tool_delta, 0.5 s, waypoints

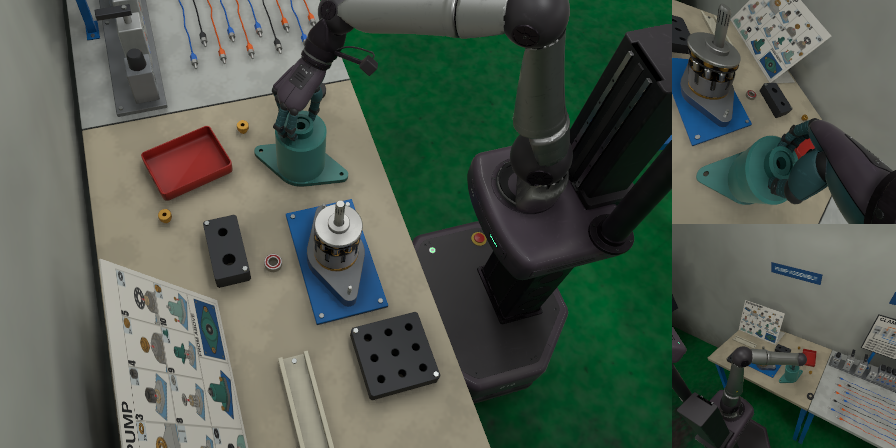R -25 1030 799, 0 100 0, -68 0 -73, 42, tips 15 18 124, 24 74 125, 6 75 125, -10 40 59, -21 39 53. Base. Camera 2022, 4 87 49, 100 -4 0

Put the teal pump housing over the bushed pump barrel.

R499499493499500503486t502530492i499483496m500484495r499502497l499503497 B500500500
